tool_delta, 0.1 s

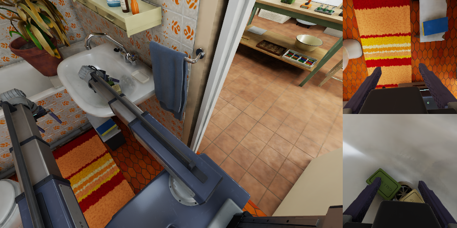R -403 629 749, 11 74 66, 98 3 -20, 80. L -687 691 425, 0 100 0, 74 0 68, 80. Camera 1383, 0 80 59, 100 0 0

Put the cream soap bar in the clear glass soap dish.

R503501501487502515500 L500500500
